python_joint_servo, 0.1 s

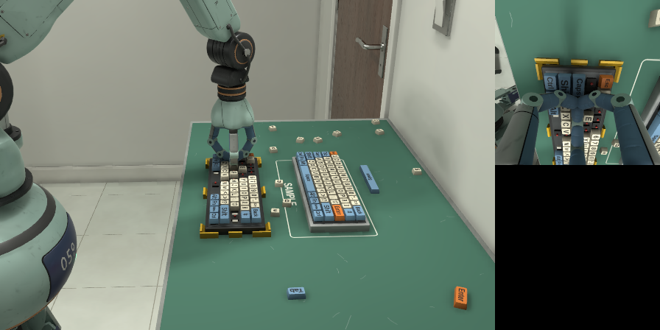R joints -38 40 105 -5 32 70, 384 309 36, 0 0 -100, 88 -47 0, 0, tips 0 -8 131, 6 4 131, -6 3 131. Torso joints 318. Base. Camera 379 -752 540, 3 90 -43, 100 -4 0
arm.servo_j([-0.668, 0.701, 1.829, -0.090, 0.551, 1.229])
arm.gripper.move(0.000)
arm.move_thumb(0.000, -0.008, 0.131)
arm.move_index(0.006, 0.004, 0.131)
arm.move_middle(-0.006, 0.003, 0.131)
torso.move(0.318)
base.move(0.000, 0.000, 0.000)

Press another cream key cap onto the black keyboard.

arm.servo_j([-0.663, 0.719, 1.822, -0.082, 0.544, 1.218])
arm.move_thumb(0.000, -0.001, 0.128)
arm.move_index(-0.005, -0.002, 0.125)
arm.move_middle(0.003, -0.002, 0.125)
